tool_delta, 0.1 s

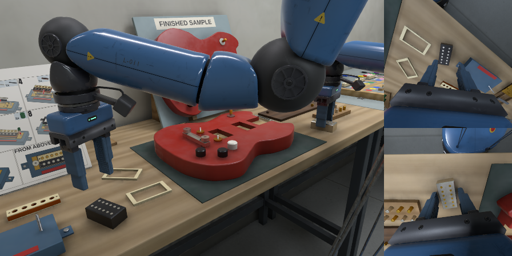R 423 312 852, 0 100 0, -70 0 -71, 48. L -188 237 427, 0 100 0, -50 0 -86, 48. Base. Camera 340, -2 35 94, 100 5 0

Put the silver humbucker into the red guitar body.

R500500500500500500483 L500500500 B500500500
